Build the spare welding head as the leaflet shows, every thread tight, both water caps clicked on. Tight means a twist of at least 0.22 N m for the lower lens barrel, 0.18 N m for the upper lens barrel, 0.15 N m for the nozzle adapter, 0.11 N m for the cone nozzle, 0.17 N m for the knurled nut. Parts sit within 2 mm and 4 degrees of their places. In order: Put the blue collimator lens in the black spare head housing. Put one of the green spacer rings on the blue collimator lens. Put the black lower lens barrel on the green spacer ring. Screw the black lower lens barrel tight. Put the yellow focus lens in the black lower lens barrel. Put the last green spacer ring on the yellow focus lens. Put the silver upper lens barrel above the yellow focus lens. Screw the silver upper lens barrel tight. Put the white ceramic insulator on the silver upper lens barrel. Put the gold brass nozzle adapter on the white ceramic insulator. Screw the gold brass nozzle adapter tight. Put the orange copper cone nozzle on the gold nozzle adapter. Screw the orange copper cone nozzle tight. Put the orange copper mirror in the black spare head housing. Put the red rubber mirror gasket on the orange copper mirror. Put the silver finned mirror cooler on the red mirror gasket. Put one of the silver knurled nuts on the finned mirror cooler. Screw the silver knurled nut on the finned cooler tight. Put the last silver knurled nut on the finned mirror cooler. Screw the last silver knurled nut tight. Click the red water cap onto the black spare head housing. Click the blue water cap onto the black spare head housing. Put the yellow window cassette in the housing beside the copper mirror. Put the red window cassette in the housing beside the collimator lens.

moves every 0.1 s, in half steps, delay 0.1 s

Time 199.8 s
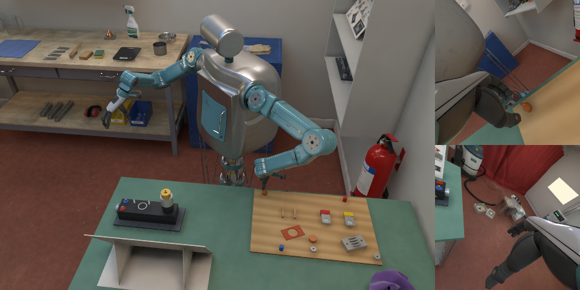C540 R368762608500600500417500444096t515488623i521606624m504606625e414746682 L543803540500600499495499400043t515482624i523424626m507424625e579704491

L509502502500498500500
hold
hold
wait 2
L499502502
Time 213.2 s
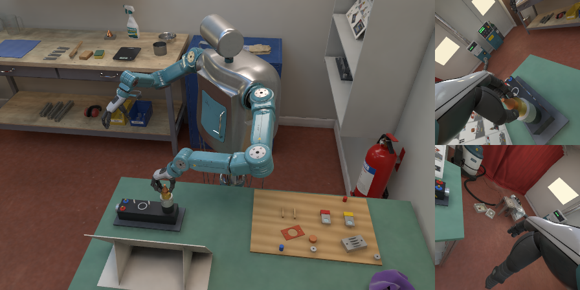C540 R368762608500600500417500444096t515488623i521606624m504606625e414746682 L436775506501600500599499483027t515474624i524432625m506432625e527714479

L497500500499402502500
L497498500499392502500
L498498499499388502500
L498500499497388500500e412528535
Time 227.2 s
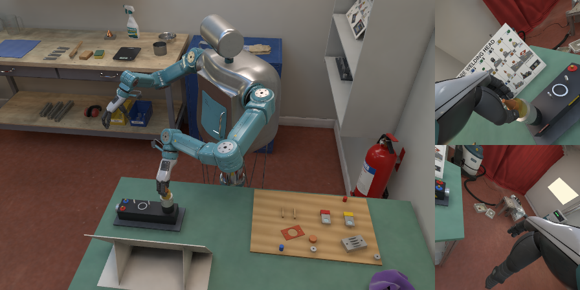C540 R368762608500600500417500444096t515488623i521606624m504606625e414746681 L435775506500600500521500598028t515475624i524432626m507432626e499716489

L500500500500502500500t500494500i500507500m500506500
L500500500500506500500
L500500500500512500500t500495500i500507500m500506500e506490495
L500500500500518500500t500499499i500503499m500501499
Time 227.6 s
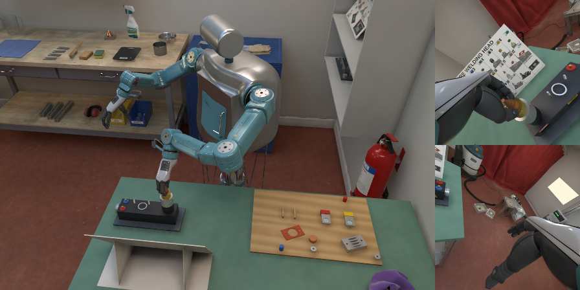C540 R368762608500600500417500444096t515488623i521606624m504606625e414746682 L435775506500600500524500597020t515471625i524437626m507437626e500716489

L500500500500542500500t500493498i499505498m500503498
L500500500500572500500t501486496i499507497m500506497
L501500498502594501500t501483495i499508497m499508497e577476466
L501500498503606500500
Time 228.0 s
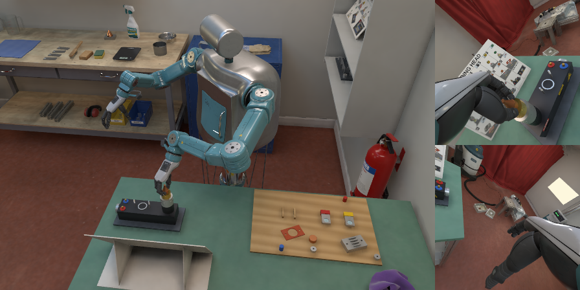C540 R368762608500600500417500444096t515488623i521606624m504606625e414746682 L435775506501600500559500581017t516471624i524439625m507438625e506713485

L501500498500608500500
L503500500500608500500e562470482
L501500498503596500500i498508497
L501500498503578500500e516466495
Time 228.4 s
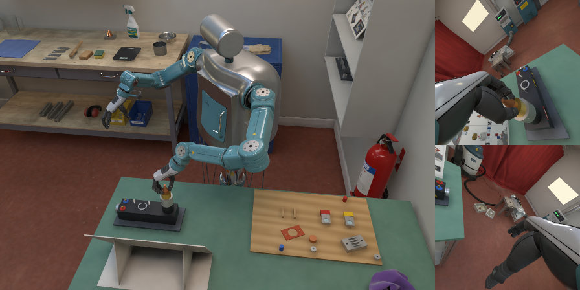C540 R368762608500600500417500444096t515488623i521606624m504606625e414746682 L435775506501600499599499516016t516470624i524439625m506438625e521707480

L501500498502568501500
L500500497502566501500
L500500497500564500500
L500500497500564500500e482512504
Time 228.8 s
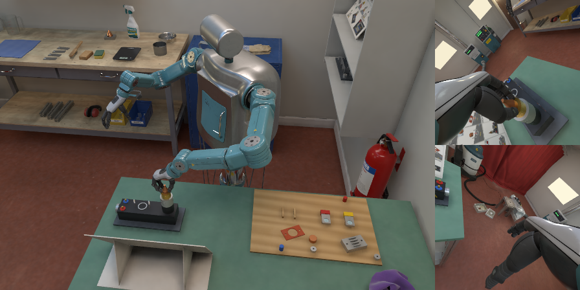C540 R368762608500600500417500444096t515488623i521606624m504606625e414746682 L435775506501600500594499465016t516470624i524439625m506438625e523702479

L500500497501566498500
L500500497501578498500
L500500497503594500500t499485495
L498500499503606500500e421526530
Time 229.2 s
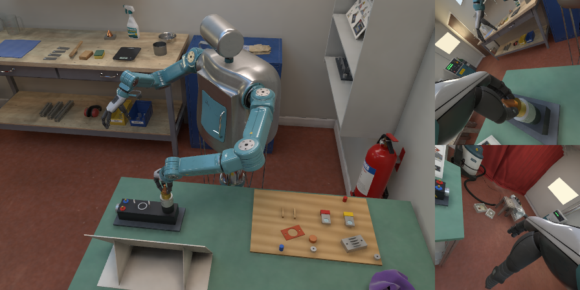C540 R368762608500600500417500444096t515488623i521606624m504606625e414746682 L436775506501600499563499422016t516469624i524438625m506438625e518707480

L498500499502610501500
L498500499500612500500
L500500500500612500500e394504562
L499500502500612497500
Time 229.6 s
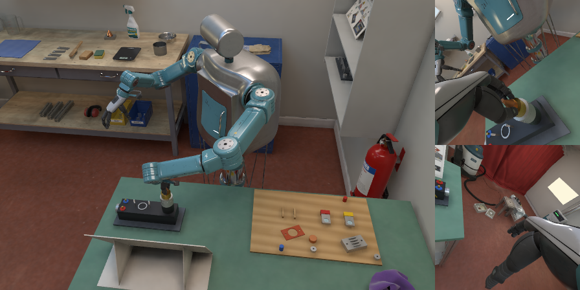C540 R368762608500600500417500444096t515488623i521606624m504606625e414746681 L436776506499600500488500401016t516469624i524439625m506438625e499712488

L499500502498610499500
L499498502500578497500
L499498502500536497500
Lt499485496i499509498
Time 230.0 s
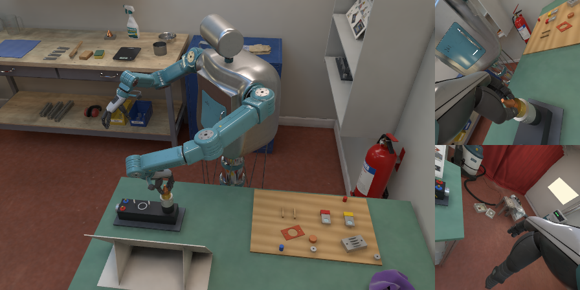C540 R368762608500600500417500444096t515488623i521606624m504606625e414746682 L435776506500600500431500428016t516469624i524439625m506438625e482712501

hold
hold
hold
hold
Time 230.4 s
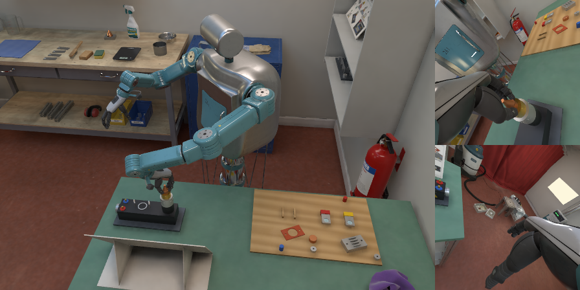C540 R368762608500600500417500444096t515488623i521606624m504606625e414746682 L435775506501600500430501429016t515470624i524440626m506438625e481712502

L498498503
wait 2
L498498503500496500500t500490497i499505498m500505498
L498498503500492500500t500498500i500501500m500501500
L498498503500486500500t500501500i500499500m500499500
L498500503500476500500t500501500i500499500m500499500
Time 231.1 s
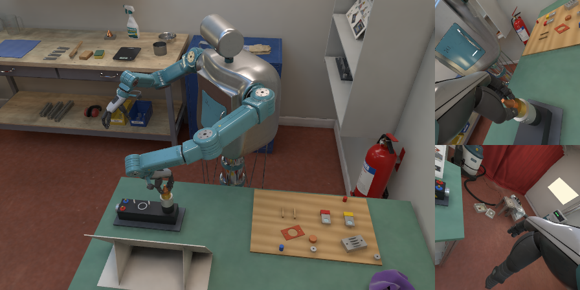C540 R368762608500600500417500444096t515488623i521606624m504606625e414746682 L435775506501600500432500427017t515470624i525439626m506437625e482712502

L499500502499448502500t500502500i500498500m500498500e535496464
L500500500500420503500t500502500i500498500m500497500
L501500498502402501500t500504500i499496500m500496500e586496435
L501500498500394500500
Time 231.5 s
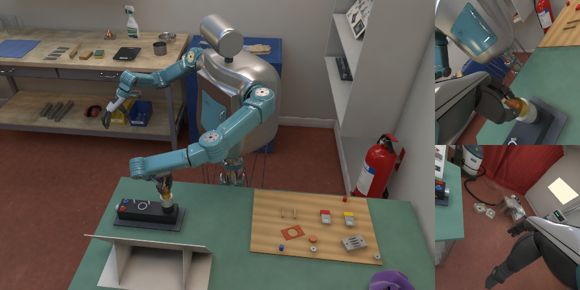C540 R368762608500600500417500444096t515488623i521606624m504606625e414746682 L435775507500600499462499408022t515473625i525436626m506435626e489712495

L501500498500390500500t500501500i499496500
L503500500502390501500e604484451
L503500500502394501500
L501498498500400503500e571460474
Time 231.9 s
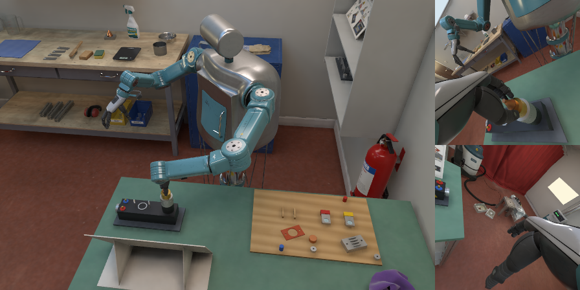C540 R368762608500600500417500444096t515488623i521606624m504606625e414746682 L435775506501600499539498408028t515475625i524432626m506432626e509710483

L500500500500414503500i500501500
L500500500502430501500
L500500500502440501500e511456499
L502500501500442500500e504464501
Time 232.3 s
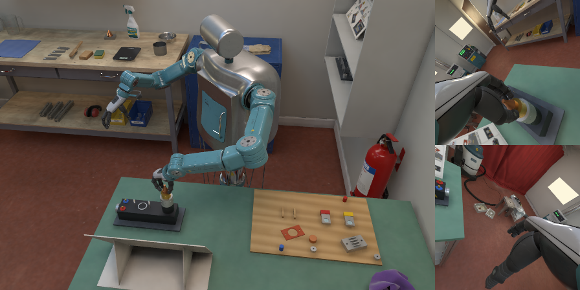C540 R368762608500600500417500444096t515488623i521606624m504606625e414747681 L435775506501600499586499449028t515475625i524432626m506432626e520702480

L500498503500440500500e508492499
L499500502500438500500
L498500499502436501500
L498500499500428500500
